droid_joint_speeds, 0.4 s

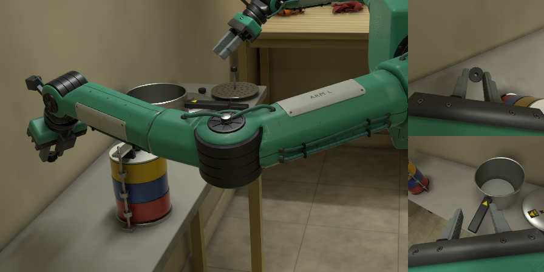R joints 73 91 -69 132 -105 45 23, 526 -355 253, 69 33 -64, 42 -91 -1, 49. L joints 82 31 -76 65 -92 58 -12, 840 165 187, 45 -43 -78, -68 -73 1, 26. Torso joints 655. Base. Camera 327 1273 704, 15 -91 -39, -99 -13 -7

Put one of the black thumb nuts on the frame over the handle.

[0.00, 0.00, 0.00, 0.00, 0.00, 0.00, 0.00, 0.55, 0.28, 0.28, -0.05, 0.50, -0.09, 0.21, 0.61, 0.82, 0.000, 0.000, 0.000, 0.000]
